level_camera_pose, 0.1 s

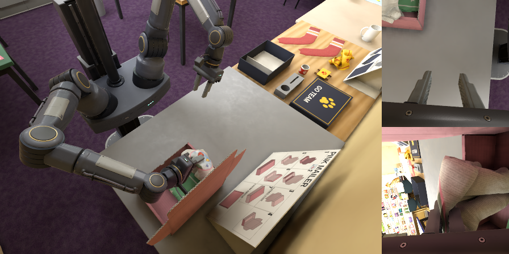R 44 686 308, 64 47 61, -34 88 -32, 8. L 49 612 581, -27 93 -26, -69 0 73, 42. Base. Camera 832, 1 83 55, 100 -2 0
R511672327564547561466588468008 L512653395473593474431500573042 B500500500

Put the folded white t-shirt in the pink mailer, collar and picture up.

R512674328564547560465588468007
